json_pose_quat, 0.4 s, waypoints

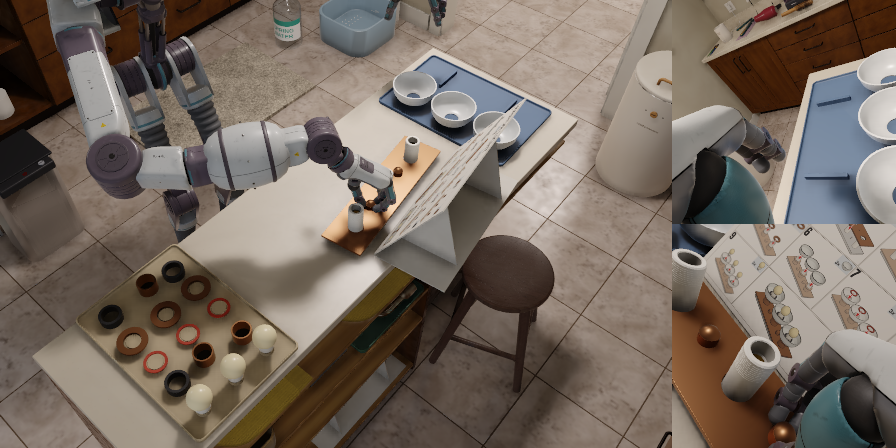R 758 155 44, -1 0 -100, 68 73 -1, 16, tips 22 40 153, 34 76 154, 9 77 154. L 382 612 195, 1 0 -100, -70 -71 0, 119, tips 22 14 152, 34 -130 153, 9 -130 155. Camera 1558 -551 1267, -50 38 -78, 60 80 0
{"right": {"position": [0.758, 0.155, 0.044], "rotation": [0.006, -0.367, -0.930, 0.001], "gripper": 0.016, "thumb": [0.022, 0.040, 0.153], "index": [0.034, 0.076, 0.154], "middle": [0.009, 0.077, 0.154]}, "left": {"position": [0.382, 0.612, 0.195], "rotation": [0.000, 0.925, -0.380, 0.003], "gripper": 0.119, "thumb": [0.022, 0.014, 0.152], "index": [0.034, -0.130, 0.153], "middle": [0.009, -0.130, 0.155]}}

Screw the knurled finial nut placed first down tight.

{"right": {"position": [0.758, 0.157, 0.044], "rotation": [0.005, -0.683, -0.730, 0.003], "gripper": 0.001, "thumb": [0.022, 0.055, 0.149], "index": [0.033, 0.070, 0.152], "middle": [0.009, 0.070, 0.151]}, "left": {"position": [0.382, 0.612, 0.194], "index": [0.033, -0.130, 0.153]}}
